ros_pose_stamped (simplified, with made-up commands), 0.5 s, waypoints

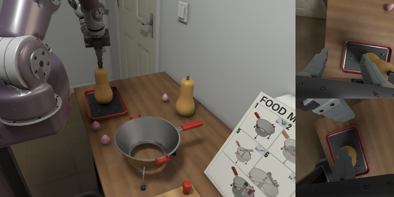R 299 229 231, 8 38 -92, 98 -18 1, 0. L 334 346 232, 34 -3 -94, -9 -100 0, 70. Base. Camera 138 -673 574, 33 78 -52, 92 -39 0
right_pose: {position: {x: 0.2993, y: 0.2288, z: 0.2315}, orientation: {x: -0.752, y: -0.628, z: -0.157, w: 0.122}}
right_gripper: {position: 0.0000}
left_pose: {position: {x: 0.3343, y: 0.3461, z: 0.2320}, orientation: {x: 0.984, y: -0.042, z: 0.173, w: 0.006}}
left_gripper: {position: 0.0705}
base: {forward: 0.0000, left: 0.0000, turn_left: 0.000}

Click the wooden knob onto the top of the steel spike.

right_pose: {position: {x: 0.2970, y: 0.2269, z: 0.2165}, orientation: {x: -0.753, y: -0.629, z: -0.151, w: 0.120}}
right_gripper: {position: 0.0002}
left_pose: {position: {x: 0.3346, y: 0.3468, z: 0.2315}, orientation: {x: 0.984, y: -0.042, z: 0.172, w: 0.006}}
base: {forward: 0.0001, left: 0.0000, turn_left: 0.000}
